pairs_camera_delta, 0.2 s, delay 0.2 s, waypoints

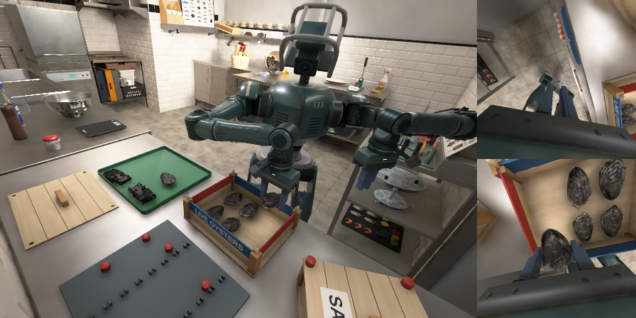R 100 124 640, -7 86 50, -74 -38 55, 54. L 387 80 664, -8 86 50, -96 7 -27, 14. Base. Camera 543, 8 -86 -51

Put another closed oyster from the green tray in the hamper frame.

R: position x=-5 y=+51 z=+32 rotation rx=+0.1 ry=+0.0 rz=+0.0 grip=-6 | L: position x=+0 y=+0 z=+0 rotation rx=+0.0 ry=+0.2 rz=+0.3 | base forward=+0 left=+0 turn_left=+0.1
